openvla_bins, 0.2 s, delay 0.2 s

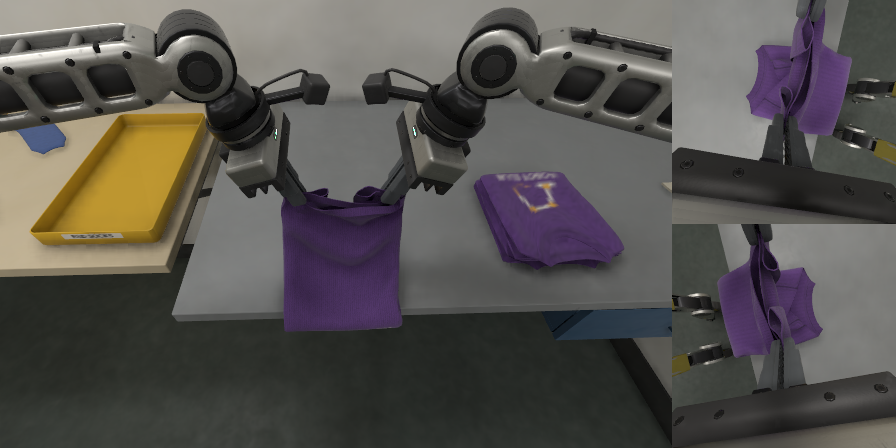R 76 -44 455, -33 52 79, -3 -84 55, 3. L -55 -42 454, 33 51 79, 1 84 -54, 4. Base. Head 0 49. Camera 1302, 0 -66 -75

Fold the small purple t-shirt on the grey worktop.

127 131 144 117 130 126 2 127 131 144 117 126 130 2 128 128 128 128 128
